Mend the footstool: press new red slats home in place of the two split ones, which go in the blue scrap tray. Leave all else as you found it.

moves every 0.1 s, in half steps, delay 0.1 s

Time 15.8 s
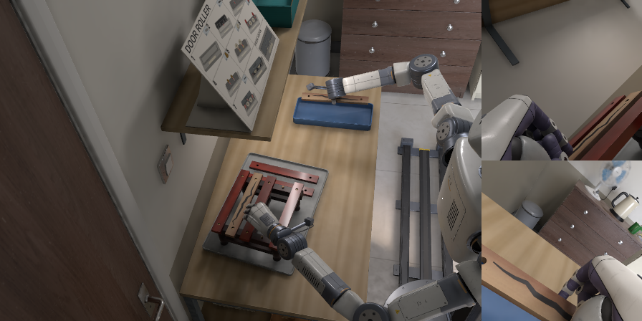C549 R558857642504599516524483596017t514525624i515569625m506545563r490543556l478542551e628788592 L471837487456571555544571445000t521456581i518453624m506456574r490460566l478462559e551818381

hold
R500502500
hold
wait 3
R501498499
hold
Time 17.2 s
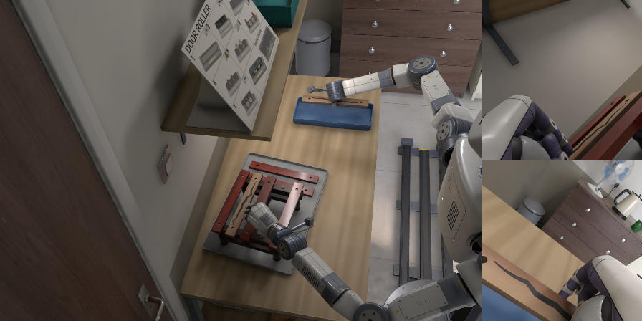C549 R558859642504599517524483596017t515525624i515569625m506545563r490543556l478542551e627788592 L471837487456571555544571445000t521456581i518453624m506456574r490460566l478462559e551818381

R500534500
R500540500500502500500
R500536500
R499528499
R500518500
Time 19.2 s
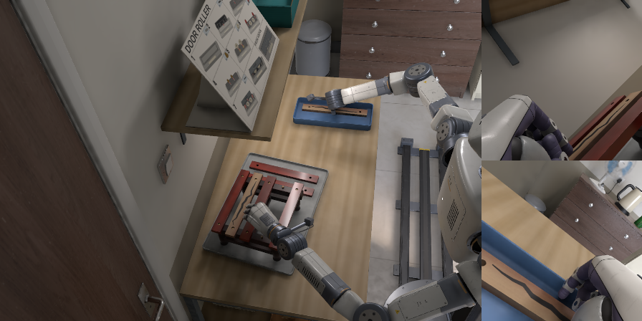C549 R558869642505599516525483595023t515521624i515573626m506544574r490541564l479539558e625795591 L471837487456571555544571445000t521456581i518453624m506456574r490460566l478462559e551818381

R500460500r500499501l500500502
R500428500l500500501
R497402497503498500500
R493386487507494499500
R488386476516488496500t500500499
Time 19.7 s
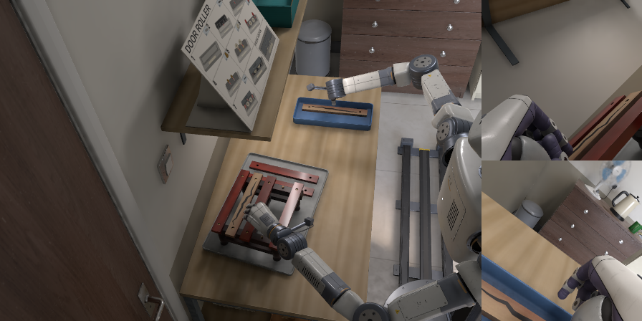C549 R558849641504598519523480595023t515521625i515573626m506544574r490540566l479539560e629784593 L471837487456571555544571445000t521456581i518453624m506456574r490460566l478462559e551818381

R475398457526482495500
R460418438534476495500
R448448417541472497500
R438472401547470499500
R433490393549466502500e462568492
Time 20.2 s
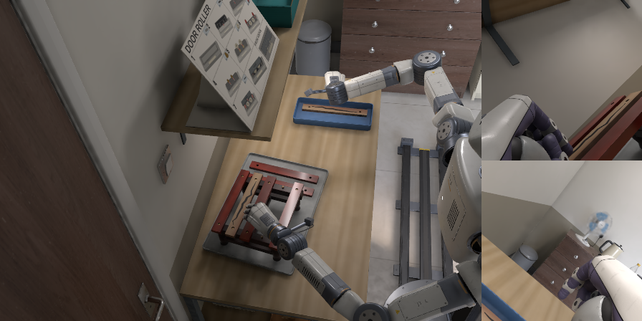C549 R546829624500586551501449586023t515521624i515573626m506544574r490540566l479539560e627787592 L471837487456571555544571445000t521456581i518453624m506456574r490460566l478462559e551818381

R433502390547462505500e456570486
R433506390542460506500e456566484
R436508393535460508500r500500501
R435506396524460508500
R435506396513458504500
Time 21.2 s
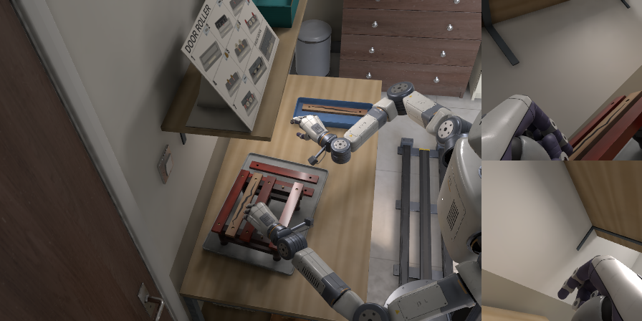C549 R509829570449564557457423548023t515521624i515573626m506544574r490540566l479539560e608810584 L471836487456571555544571445000t521456581i518453624m506456574r490460566l478462559e551818381

R432498404482462481500e455512479
R431498405476464473500e444506474
R428496402474466464500
R425494402474468458500
R425496402475472457500
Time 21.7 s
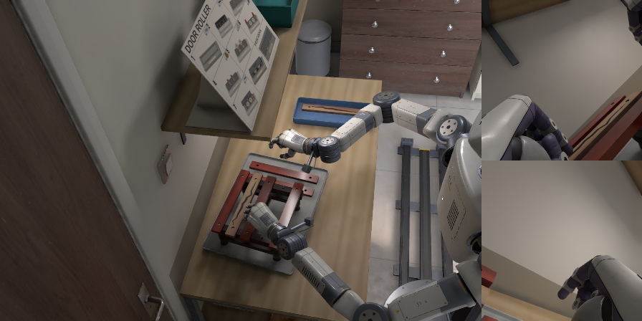C549 R490829543456586526425449542023t515521624i515573626m506544574r490540566l479539560e592813576 L471836487456571555544571445000t521456581i518453624m506456574r490460566l478462559e551818381

R425496402477476456500
R428498402478482457500e397480419
R427500401481490460500
R428508402485496464500
R435522407489498472500
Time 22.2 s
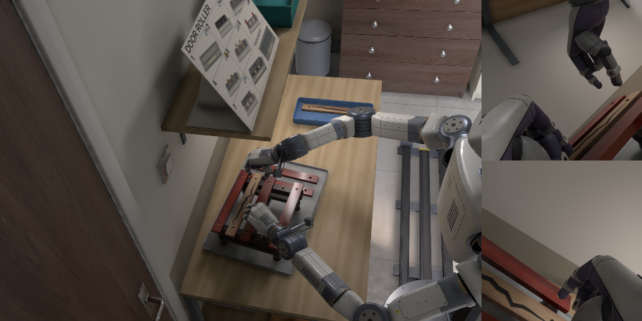C549 R471830516490599504408489537023t515521624i515573626m506544574r490540566l479539560e564808552 L471837487456571555544571445000t521456581i518453624m506456574r490460566l478462559e551818381

R446534424492498480500
R464538451496500490500
R481532474499502496500
R493518493
R499506499
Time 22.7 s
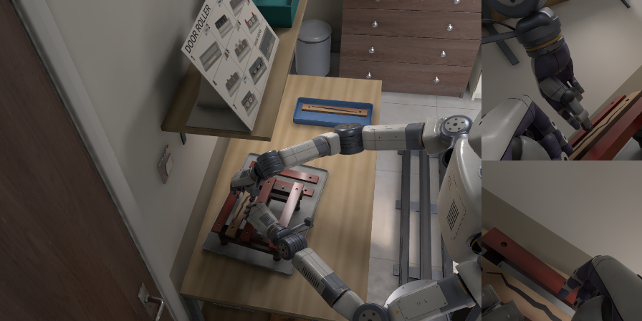C549 R463837503500600500407501537023t515521624i515573626m506544574r490540566l479539560e556807536 L471837487456571555544571445000t521456581i518453624m506456574r490460566l478462559e551818381

R500502500
hold
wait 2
R500500503
hold
hold
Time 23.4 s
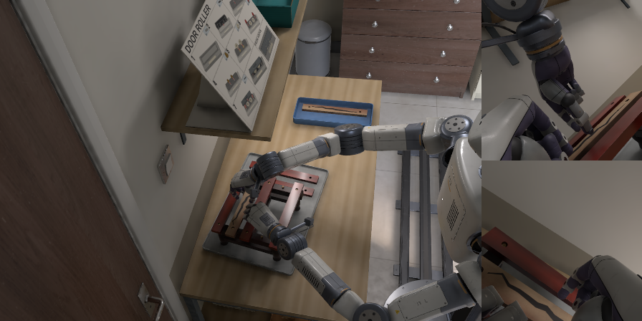C549 R463837504500600500407500537023t515521624i515573626m506544574r490540566l479539560e556807537 L471837487456571555544571445000t521456581i518453624m506456574r490460566l478462559e551818381

hold
R500506500 L500510500
R500514500500498500500 L501518501
R500520500 L501526501
R500522503 L500528503
R500522503 L499526501
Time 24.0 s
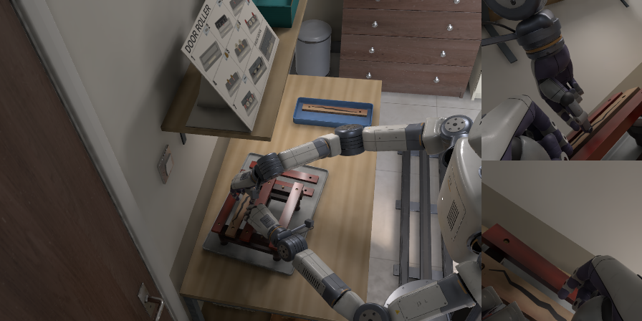C549 R463841504500600500407500536023t515521624i515573626m506544574r490540566l479539560e557809537 L471841487456571555544571445000t521456581i518453624m506456574r490460566l478462559e552820382

R500522500 L500522500
R500518500 L500522500i499497501
R499516499 L499524501i499497501
L496524501i499498501
Rt501496501 L496522501
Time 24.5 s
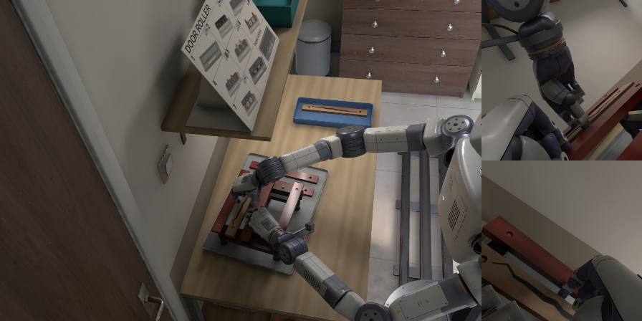C549 R463844504500600500407500536019t515524624i515572625m506544574r490540566l479539560e557810536 L471843487455570556543572446000t521456581i516447626m506456574r490460566l478462559e552821383

Rt501497501i500495500 Li500503499
Li501506498
Ri500495500 Li501507498
Rt501514497i502487496m500500499r500500498l500500499 Li501509498
Rt503529491i504472490m500500497r500500497l501500497 Li502510497
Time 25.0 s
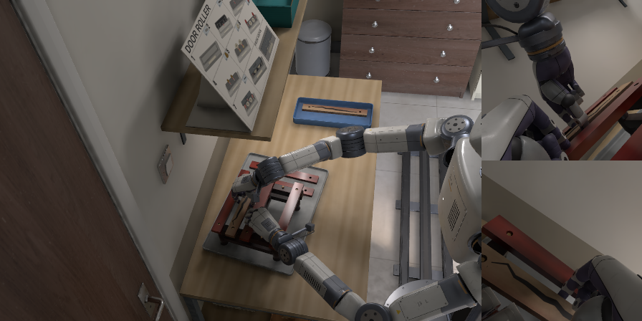C549 R463844504500600500407500536019t515523624i515570626m506544574r490540566l479539560e557810536 L471843487455569556543572446000t521456581i516444627m506456574r490460566l478462559e552821383

Rt504540483i506462482
R497502500m500500497r500500497 Li502512496
R497488500t505539483i507461482m500500497r500500497l501500497 Li502511496
R497476500t504539483i506461481m500500497 Li502511496
R497474500m500500497r500500497 Li502511496
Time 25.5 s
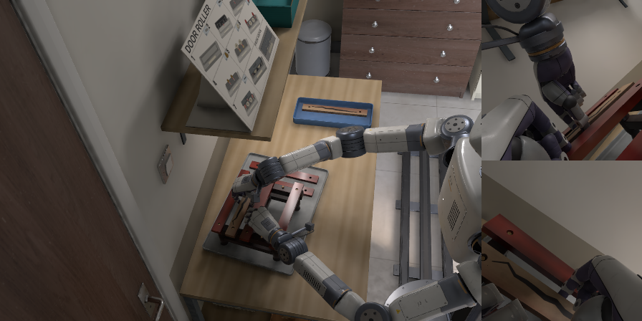C549 R463844504500600500407500536015t515527624i515569625m507544569r490540562l479539556e557810537 L471843488455569557543572446000t521456581i517449625m506456574r490460566l478462559e552821383

Rm500500497r500500497l500500498 Li501511496
hold
Rm500500497r500501497l500501498
Li502513495
hold
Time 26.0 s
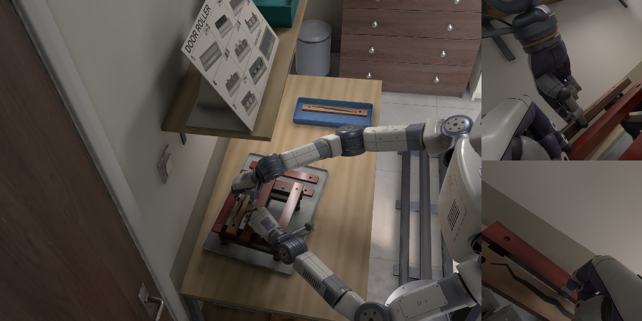C549 R463841504500600500407500536015t514527624i516569625m507544565r491540558l479540553e557809537 L471843488455569557543572446000t521456581i517450625m506456574r490460566l478462559e552821383

R497502500t506539482m500501498r499501499l500501499
R496504499 Li503514495
Li503514494
R497502500r500502499l500501499 Li502515494
hold
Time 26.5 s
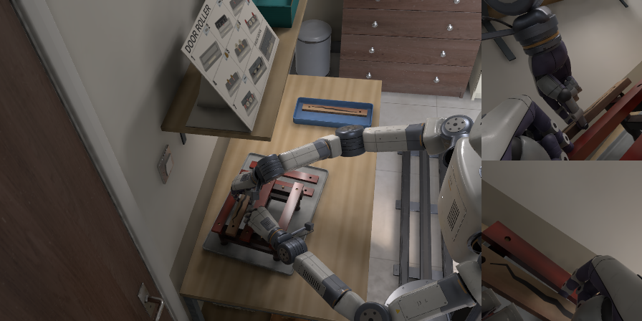C549 R463841503500600500407500536015t515527624i516569625m507545563r490541557l479541552e556809536 L471842487455569557543572446000t521456581i524451625m506456574r490460566l478462559e552821383

hold
R501486510t505533487i505466486e500488511 L500518500
R505470520501500501500t504528490i504471489 L501508499
R515456547504500510500t503525492i503474491 L504492493i496513494
R528452573507500519500t502523493i503476493 L507476485
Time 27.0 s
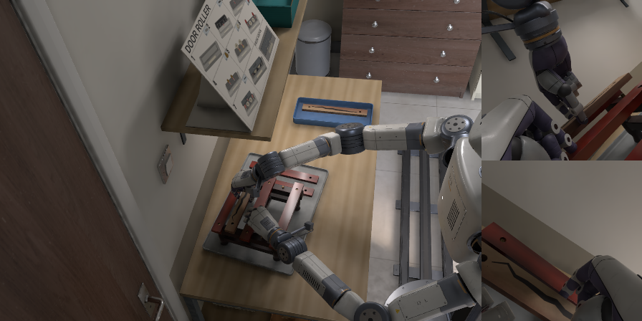C549 R464837507499600501407498536016t515526624i517569625m507545563r490543556l478542551e558807542 L471842488456570556544572446000t521456580i523456624m506456574r490460566l478462559e552820382

R542462598512504533500t502521493i501478493 L506464466499498499500i499510495
R552478608516508543500t502520494i503480494 L507460449500498500500i499501500
R557494609522516548500t502519494i503481494e596524602 L510466432501496501500i498494503
R557502606525522551500t501518495 L513472421501494501500i499492503
R560510597527526551500i503482495 L520478417501494501500
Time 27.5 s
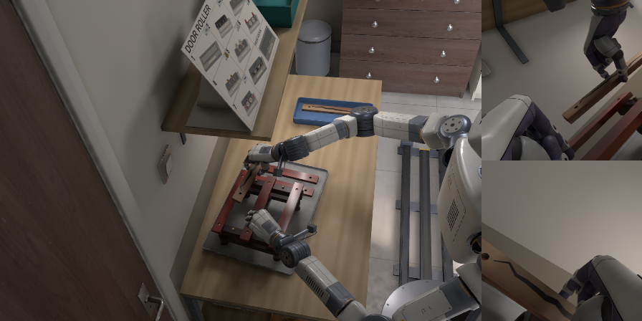C549 R475830534465592518418461541016t515526624i514569625m507545563r490543556l478542551e580813567 L473833475454570555545571447000t521457581i518457623m506456574r490460566l478462559e555819368

R563510592529530547500t501518495 L528478420501494501500
R568510590528536540500t501518495 L534480423501492501500
R570510593525540532500e549510525 L535480424501492501500
R572512592519544520500e536502520 L537480426501492501500
R573512590513546510500 L538480424501492501500
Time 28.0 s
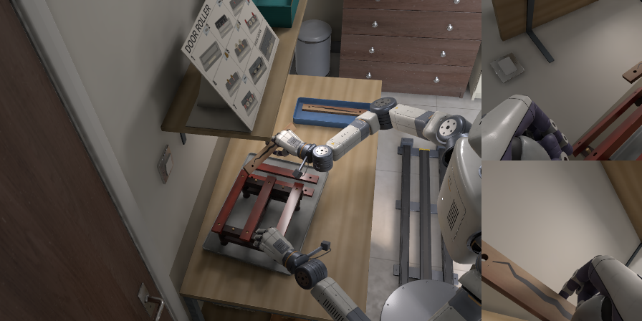C549 R493831560446566552453425546017t515525624i515568625m507545563r490543556l478542551e597817576 L480827453449569552548573451000t521456581i518452624m506456574r490460566l478462559e567823350

R576512593506550503500 L538482421503492503500
R579508593500550500500 L537482423501494501500
R577508595494552497500 L537482429503494500500
R576508596489552494500e522484517 L534482434
R576508599476550490500t501517496i503484496e526474522 L524488452500498500500
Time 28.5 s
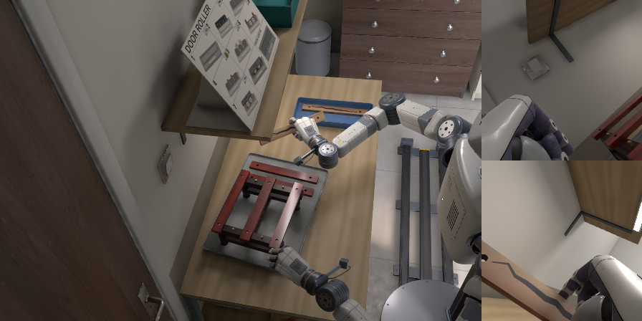C549 R515833585472564571478424560017t515525624i515568625m507545563r490543556l478542551e605815581 L490822433445567550550574456000t521456581i518452624m506456574r490460566l478462559e582820334

R576506599465548489500e532466525 L513492471
R576506599455544491500 L507496487
R575506598451540495500
R577508598446536499500
R579516599443534502500
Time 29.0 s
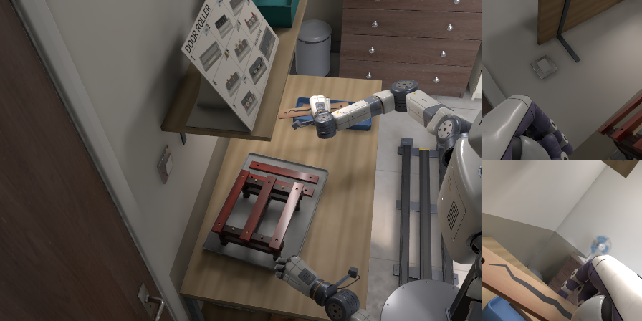C549 R536836610501588548503452588017t515525624i516569625m507545563r490543556l478542551e617803588 L493820427445567550550574456000t521456581i518452624m506456574r490460566l478462559e585817331

R575534592446528505500
R566554580450522506500
R550574560462514506500t502517495
R535588544470508507500
R519576523482502504500
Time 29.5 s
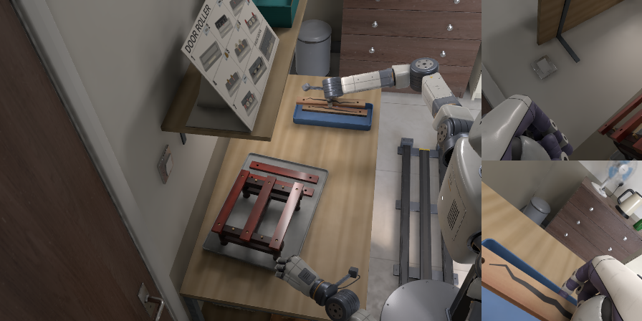C549 R554850629502600506524494597017t515525624i516569625m507545563r490543556l478542551e629788592 L493820427445567550550574456000t521456581i518452624m506456574r490460566l478462559e585817331

R510550510
R503524503
R501508499500500500500
hold
hold
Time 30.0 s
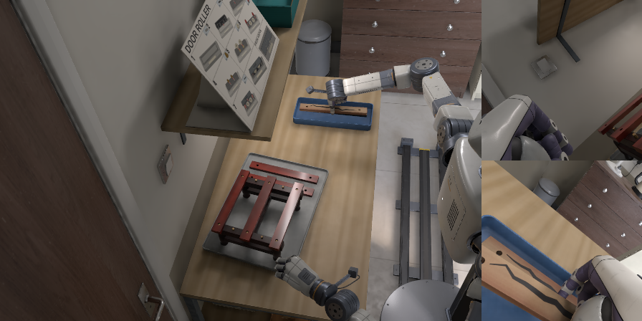C549 R555860631500600500524500597017t515526624i516569626m507545563r490543556l478542551e629790592 L493821427445567549550574455000t521456581i518452624m506456574r490460566l478462559e585817331

hold
hold
R500498500
R500496500
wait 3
R501510499
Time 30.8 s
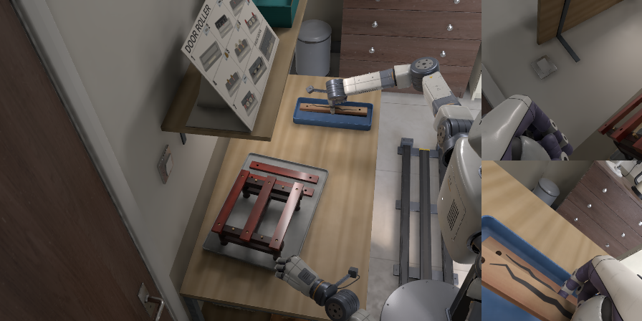C549 R556859631500600500524500597017t515526624i516569626m507545563r490543556l478542551e629790592 L493821427445567549550574455000t521456581i518452624m506456574r490460566l478462559e585817331

R501522499500502500500
R503534497500504500500e497518497
R501540499500504500500e492522497
R501538499
R501530499500502500500
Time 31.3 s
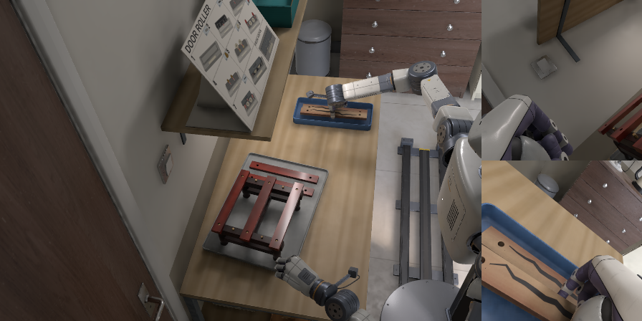C549 R556868631500600500526500596017t515526624i516569626m507545563r490543556l478542551e628795591 L493821427445567549550574455000t521456581i518452624m506456574r490460566l478462559e585818331

R500518500t503517495i501483495
R500512500t503513497i501487497
Rt501504499i501496499
Rt499499500i501501500
Rt499497500i501503500
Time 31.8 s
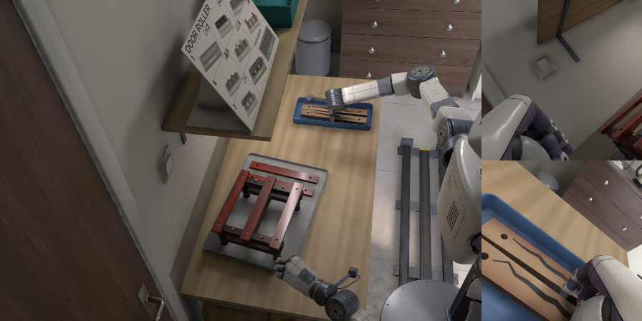C549 R556871631500600500527500596018t516524624i516570626m507545563r490543556l478542551e627797591 L493821427445567549550574455000t521456581i518452624m506456574r490460566l478462559e585818331

Rt499497500i500504500
Ri500503500
hold
hold
R500498500t500499500m500499502r500499502l500499501
R500488500i499500500m500499506r500499504l500498504
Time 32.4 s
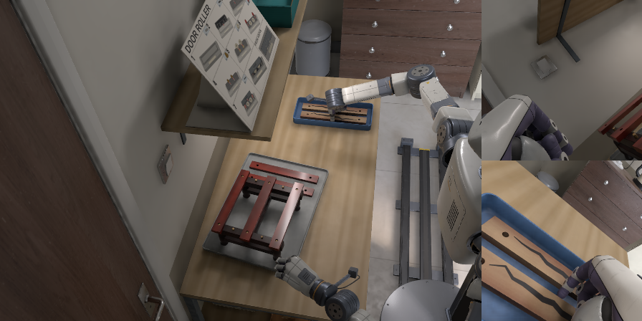C549 R556871631500600500527500596023t515522624i516573626m507545563r490543556l478542551e627796591 L493821427445567549550574455000t521456581i518452624m506456574r490460566l478462559e585818331

R500476500l501497504
R500458500m500500506r500499506l501499505
R500446500m500500506
R500452500r500499505l500500503
R499468499r500499503
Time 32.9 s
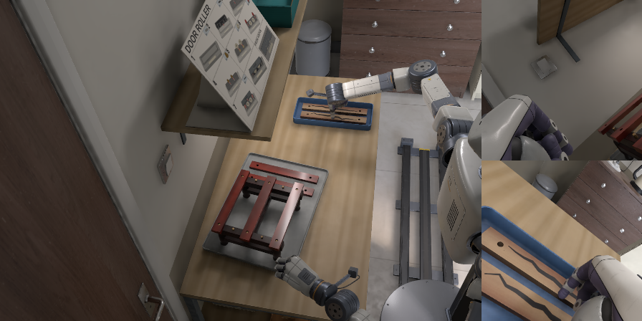C549 R556861631500600500527500596023t515521624i515574626m507544572r490541563l479540557e629790592 L493821427445567549550574455000t521456581i518452624m506456574r490460566l478462559e585818331

R500486500m500500502r500500502l500500502
R500496500
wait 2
Rt500498500i500501500
Rt500492501i501509501m499501511
Rt500480502i504521502m498510532
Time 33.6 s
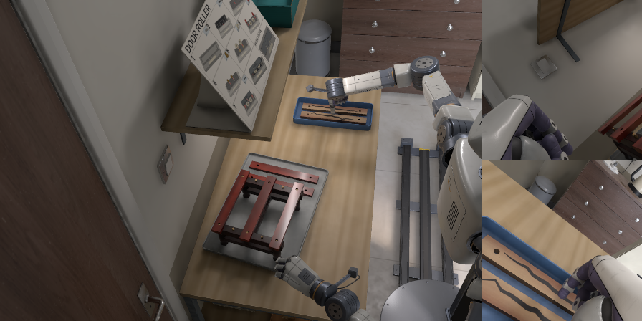C549 R556858631500600500527500596026t515519624i515576626m506543577r490541566l478540559e629788592 L493821427445567549550574455000t521456581i518452624m506456574r490460566l478462559e585818331

Rt500473500i505527499m499538547
Rt500475497i506523497m501561538
Rt500485497i505512497
Ri504507498m501531503
hold
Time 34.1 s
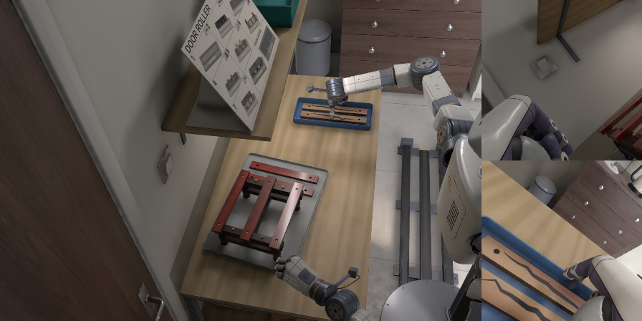C549 R556858631500600500527500596096t515488623i523605624m506603625r490541566l478540559e629789592 L493821427445567549550574455000t521456581i518452624m506456574r490460566l478462559e585818331

Rm500503500
hold
hold
Re501512499
Re506524497
Re507532496
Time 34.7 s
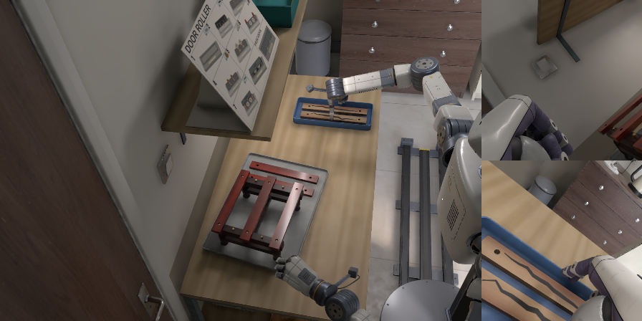C549 R556858631500600500527500596096t515488623i524606624m506606625r490541566l478540559e629791592 L493821427445567549550574456000t521456581i518452624m506456574r490460566l478462559e585817331

Re506538494
Re506546492
Re506554489
Re503558486
Re502562482
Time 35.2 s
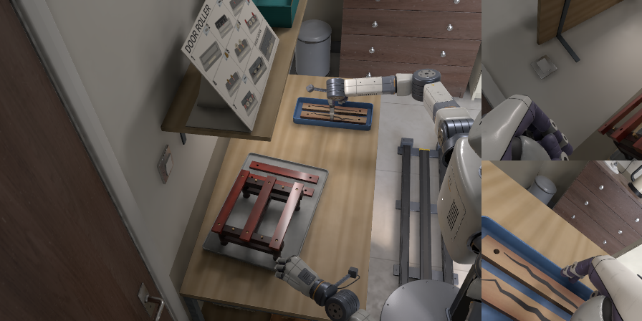C549 R556858631500600500527500596096t515488623i524606624m506606625r490541566l478540559e631803589 L493821427445567549550574455000t521456581i518452624m506456574r490460566l478462559e585818331

Re496564479
Re493562476
R497500497501498499500t500506501i500493501m500493500e491556476
R490496487504492499500t500511501i500488501m500488500e496532484
R481490471511482497500t500513501i500487501m500488500
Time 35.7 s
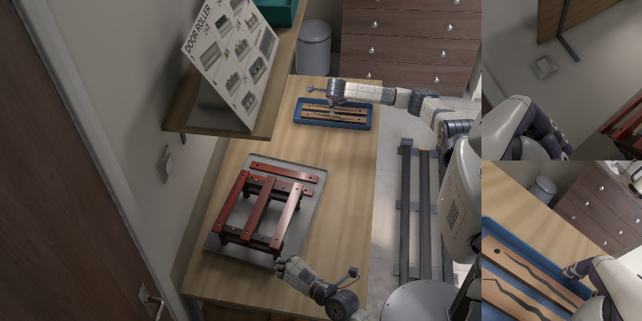C549 R555858630500600501525499597091t515493624i524599626m506600625r490541566l478540559e630818584 L493821427445567549550574455000t521456581i518452624m506456574r490460566l478462559e585817331

R473482457523470498500t500513500i500488500m500488500
R466480444531460498500t500512500i500488500m500488500
R463480441537456501500t500513500i500489500m500488500
R464480443538454502500t500512500i500489500m500488500
R468484447538452505500t500505500i500495500m500495500
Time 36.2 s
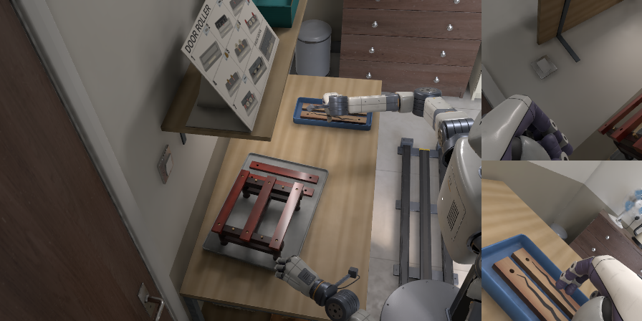C549 R546853617497596529490471595054t515513624i524581626m506582625r490541566l478540559e634815585 L493821427445567549550574455000t521456581i518452624m506456574r490460566l478462559e585817331

R473486451537452509500t500503500i500496500m500495500e532472510
R474488453534450512500t500499500m500499500
R474490453531448515500t500505499i500496499m500497499r500500499
R474494453527446516500t500499500i500499500m500499500r500499500
R474496453521444516500t500506499i500496499m500496499r500500499e542480501
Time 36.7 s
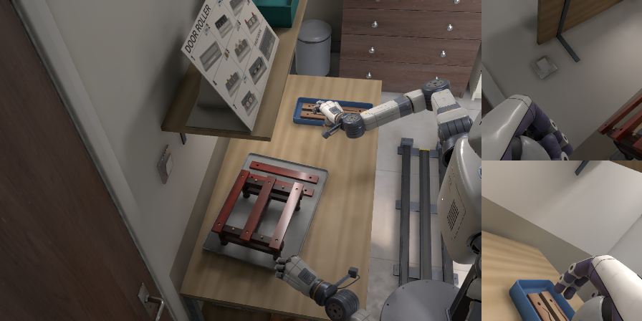C549 R538849605468581549456441568044t515517624i524575625m506577625r490540565l478540559e644809587 L493821427445567549550574455000t521456581i518452624m506456574r490460566l478462559e585817331

R474496456512442513500t500500501i500501500m500500501r500500501e541480499
R471496458510440510500t500501500i500501500e541486497
R471498461504440507500m500501500e534492495
R471500461500440503500e526496495
R468502461499438501500e517504495
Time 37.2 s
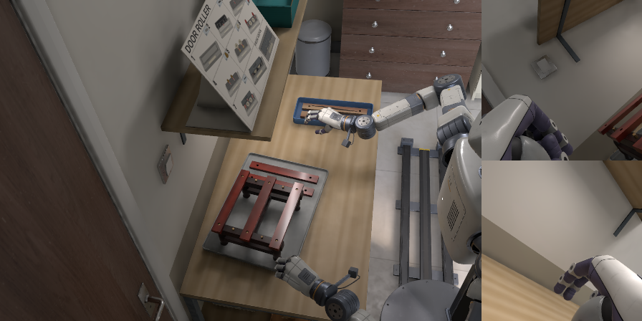C549 R529848593440574529433433531044t515518624i524576625m506576625r490540566l479540559e653805586 L493821427445567549550574455000t521456581i518452624m506456574r490460566l478462559e585818331

R467502463499438501500
R467502463499438501500
R467500463499438501500
R465502461499438499500
R460502458499438499500
